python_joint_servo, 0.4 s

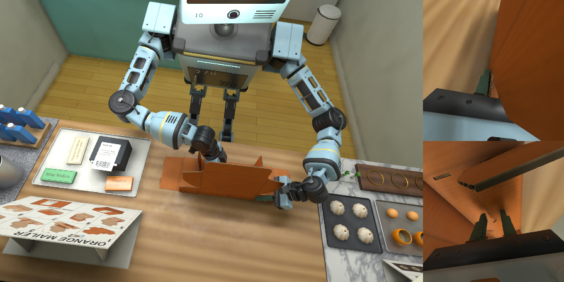R joints 106 15 -86 95 -107 64 -9, 507 76 33, 16 44 -88, -99 5 -15, 30. L joints 90 46 -60 74 -66 76 -72, 588 225 46, -1 -74 -67, -100 0 2, 19. Torso joints 380. Base. Camera 874 2 898, -50 1 -86, -12 99 8
right.servo_j([1.842, 0.268, -1.505, 1.658, -1.872, 1.113, -0.159])
right.gripper.move(0.030)
left.servo_j([1.575, 0.796, -1.048, 1.286, -1.148, 1.320, -1.259])
left.gripper.move(0.019)
torso.move(0.380)
base.move(0.000, 0.000, 0.000)

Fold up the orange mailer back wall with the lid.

right.servo_j([1.820, 0.255, -1.531, 1.637, -1.895, 1.102, -0.161])
right.gripper.move(0.031)
left.servo_j([1.579, 0.785, -1.051, 1.264, -1.159, 1.304, -1.231])
left.gripper.move(0.000)
torso.move(0.379)
